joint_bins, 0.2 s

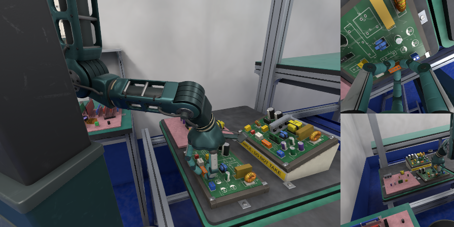R joints 83 -16 102 34 -69 110, 157 -228 -14, -5 -2 -100, -93 37 4, 15, tips 0 -15 152, 13 8 152, -15 9 152. Torso joints 828. Base. Camera -208 -304 334, 83 40 -40, 41 -91 -6

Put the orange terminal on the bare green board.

128 128 128 128 128 128 36 128 126 128 129 129 128 127 128 128 128 128 128 128
